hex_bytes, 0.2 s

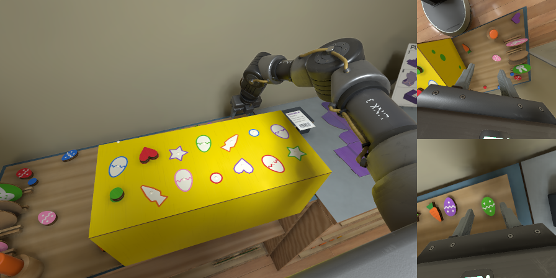R 139 574 690, -9 93 36, 97 0 25, 59. L -454 320 179, 1 100 1, -97 1 25, 53. Base. Head -18 47. Camera 674, 0 73 68, 100 0 0

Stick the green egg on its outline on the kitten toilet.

7E67FB85780080080077684685082D7FE7FB7D584B800800800800800
